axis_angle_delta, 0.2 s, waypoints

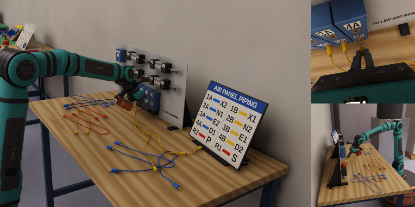R 741 363 74, 54 12 -84, 21 -98 0, 12. Base. Camera 193 -1059 617, 38 87 -32, 92 -38 5

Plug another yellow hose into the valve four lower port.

position: 0.8 0.1 0.6; rotation: 0.14 -0.99 -0.04 0.4; gripper: 0.0
base: 0.0 0.0 0.0
